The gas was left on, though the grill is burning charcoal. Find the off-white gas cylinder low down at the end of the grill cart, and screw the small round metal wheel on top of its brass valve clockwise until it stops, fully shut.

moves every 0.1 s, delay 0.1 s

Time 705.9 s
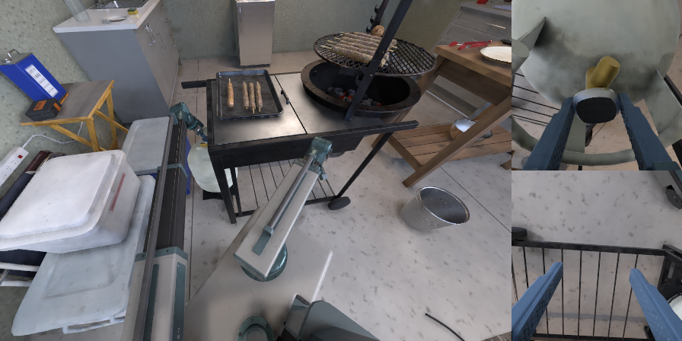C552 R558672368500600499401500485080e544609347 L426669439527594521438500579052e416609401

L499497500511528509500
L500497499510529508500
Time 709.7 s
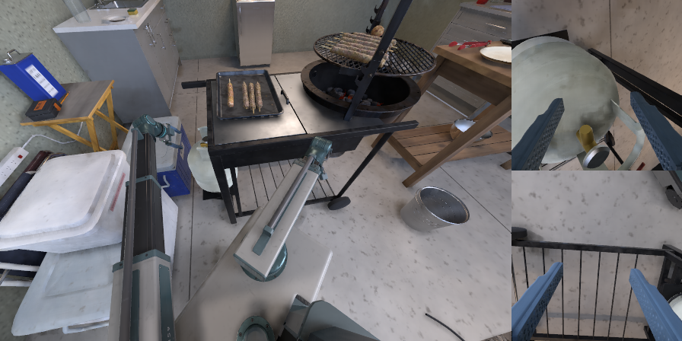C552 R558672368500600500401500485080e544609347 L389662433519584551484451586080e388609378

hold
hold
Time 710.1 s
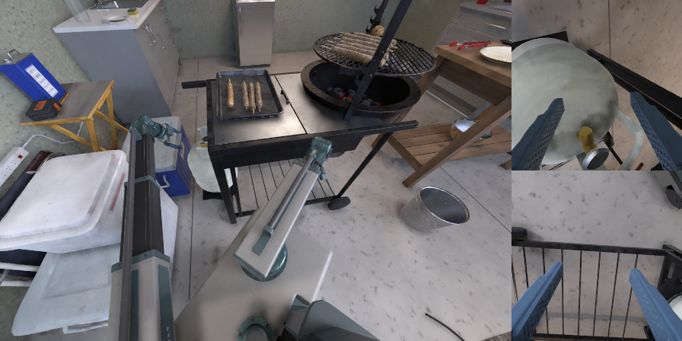C552 R558672368500600500401500485080e544609347 L389662433519584552484451586080e388609378

hold
hold
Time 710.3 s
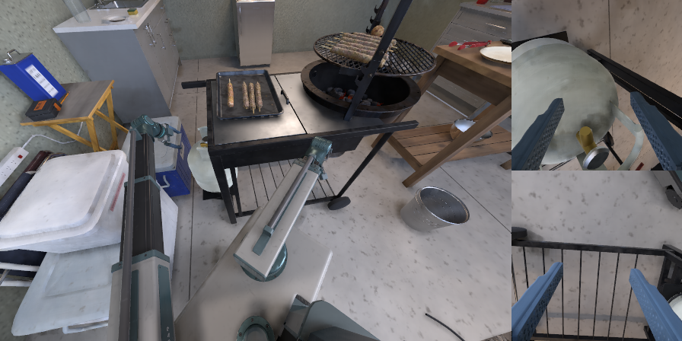C552 R558672368500600500401500485080e544609347 L389662433519584552484451586080e388609378

hold
hold
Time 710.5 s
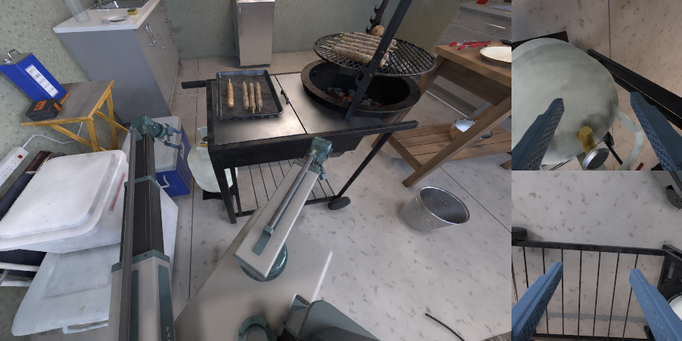C552 R558672368500600500401500485080e544609347 L389662433519584552484451586080e388609378

hold
hold
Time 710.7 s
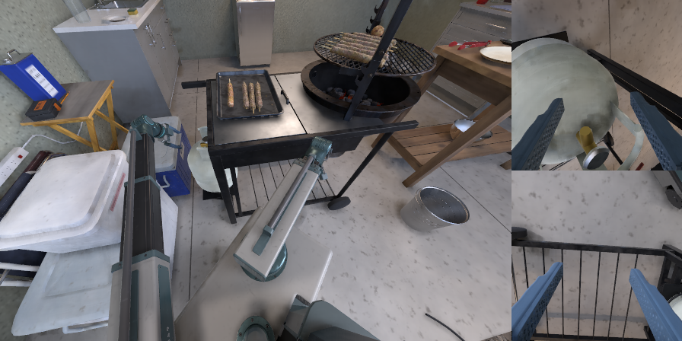C552 R558672368500600500401500485080e544609347 L389662433519584552484451586080e388609378

hold
hold
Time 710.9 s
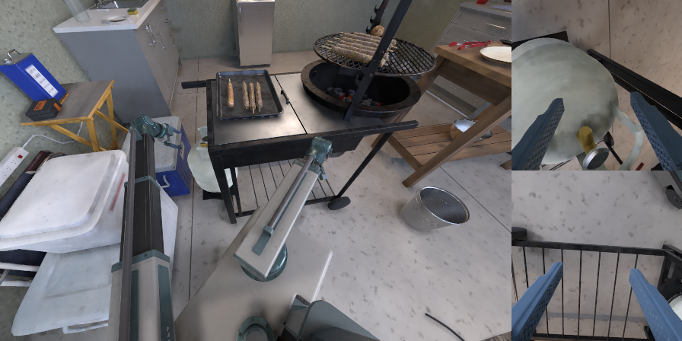C552 R558672368500600500401500485080e544609347 L389662433519584552484451586080e388609378

hold
hold
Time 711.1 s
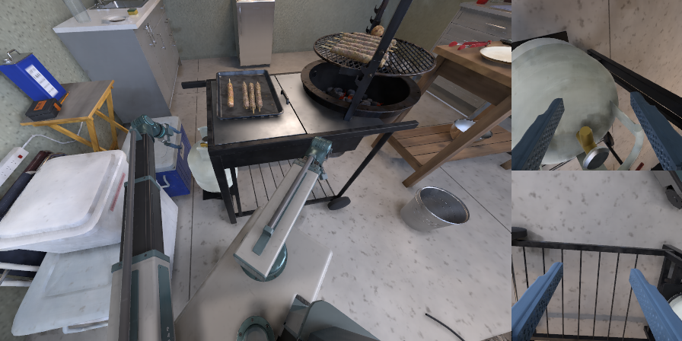C552 R558672368500600500401500485080e544609347 L389662433519584551484451586080e388609378

hold
hold
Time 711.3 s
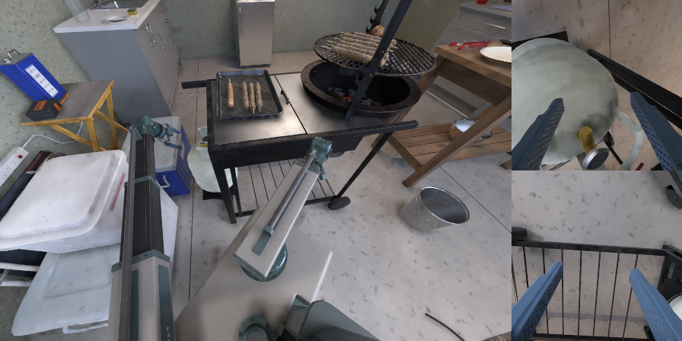C552 R558672368500600500401500485080e544609347 L389662433519584551484451586080e388609378

hold
hold
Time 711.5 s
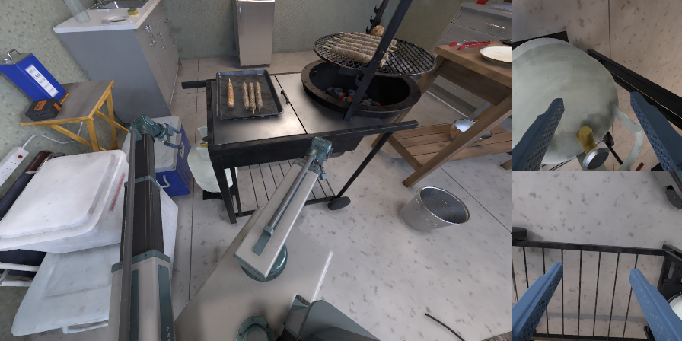C552 R558672368500600500401500485080e544609347 L389662433519584551484451586080e388609378

hold
hold
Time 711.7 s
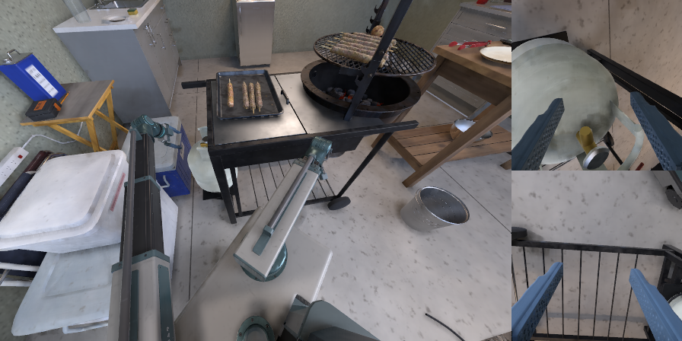C552 R558672368500600500401500485080e544609347 L389662433519584551484451586080e388609378

done
